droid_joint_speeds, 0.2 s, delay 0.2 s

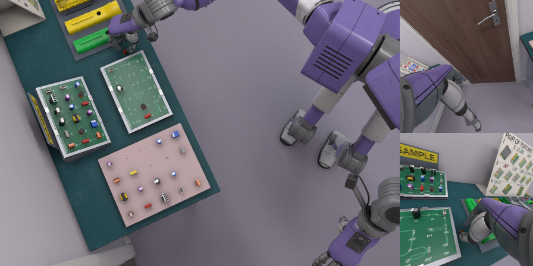R joints -28 58 68 93 58 -56 53, 309 -702 813, 25 8 -96, 36 -93 2, 9, tips 15 30 125, 15 64 126, 7 44 74, -10 41 66. L joints 140 28 -78 113 73 -98 82, 502 20 1020, 0 0 -100, -100 0 0, 96, tips 15 12 123, 21 -106 124, 4 -106 125, -13 -107 122. Torso joints 299. Base. Camera 638 -261 2048, -18 -9 -98, -53 85 2

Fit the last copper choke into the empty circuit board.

[0.04, -0.02, -0.09, -0.06, 0.04, 0.11, -0.06, 0.91, 0.000, 0.000, 0.000, 0.000, 0.000, 0.000, 0.000, 0.000, 0.000, 0.000, 0.000, 0.000, 0.00, 0.00, 0.00, 0.00, 0.00, 0.00, 0.00, 0.00, 0.000, 0.000, 0.000, 0.000, 0.000, 0.000, 0.000, 0.000, 0.000, 0.000, 0.000, 0.000, 0.000, 0.000, 0.000, 0.00]
